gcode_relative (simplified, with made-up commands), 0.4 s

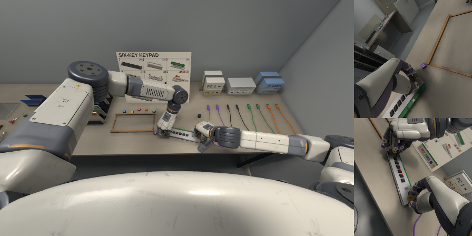R 370 -121 37, 0 0 -100, 87 50 0, 9, tips 12 35 124, 24 60 125, 6 58 125, -10 42 56, -22 42 51. L 414 66 37, 0 0 -100, 81 -59 0, 11, tips 19 -34 124, 24 -60 125, 6 -60 125, -10 -42 56, -22 -42 51. Base. Head 0 58. Camera 119 0 628, 53 0 -85, 0 -100 0

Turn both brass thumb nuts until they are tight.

T1 G91 G1 X-0.7 Y0.6 Z-0.2 A0.1 B-0.1 C-5.6 S0.0
T1 M100 (thumb) 1.0 0.4 0.0
T1 M100 (index) -0.4 -1.0 -0.8
T1 M100 (middle) -0.4 1.5 0.5
T1 M100 (ring) -0.4 1.1 -1.0
T2 G91 G1 X0.2 Y-0.3 Z0.1 A0.0 B0.0 C-6.1 S0.2
T2 M100 (thumb) -1.2 0.4 -0.2
